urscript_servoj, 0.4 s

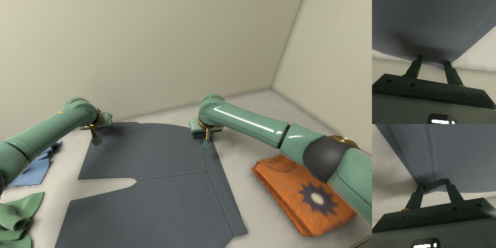R joints 77 18 -76 67 72 -82 70, 670 -111 822, 42 3 -91, -8 100 0, 55. L joints 75 25 -68 47 65 -60 47, 750 290 818, 57 4 -82, -8 100 0, 55. Torso joints 274. Base. Head -5 41. Camera 176 -7 1317, 75 -6 -66, -8 -100 0
servoj([1.3356, 0.3073, -1.3204, 1.1682, 1.2602, -1.4306, 1.2150]) # right
rq_move(128) # right
servoj([1.3140, 0.4388, -1.1883, 0.8235, 1.1403, -1.0450, 0.8212]) # left
rq_move(127) # left
set_torso([0.274])
set_base([0.000, 0.000, 0.0000])
set_head([-0.0801, 0.7201])

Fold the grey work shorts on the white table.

servoj([1.3276, 0.2970, -1.3219, 1.1439, 1.2483, -1.4106, 1.1997]) # right
servoj([1.3130, 0.4174, -1.1854, 0.7740, 1.1425, -1.0203, 0.7864]) # left
